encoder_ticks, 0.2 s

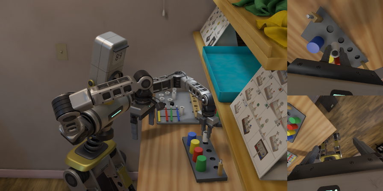R joints 153 33 -119 91 -40 101 -130, 367 -167 1230, 0 0 -100, 0 -100 0, 110. L joints 95 61 -92 98 -87 92 -75, 453 317 957, 0 0 -100, 93 -36 0, 27. Torso joints 388. Base. Camera 935 -1092 1932, -47 76 -46, 85 52 -1
3789,2427,698,3088,1590,3199,563,110,3131,2742,996,3159,1058,3093,1199,27,388,0,0,2048

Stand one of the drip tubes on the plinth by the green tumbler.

3789,2428,698,3088,1591,3199,563,110,3119,2629,1000,3063,1051,3084,1245,24,388,0,0,2048
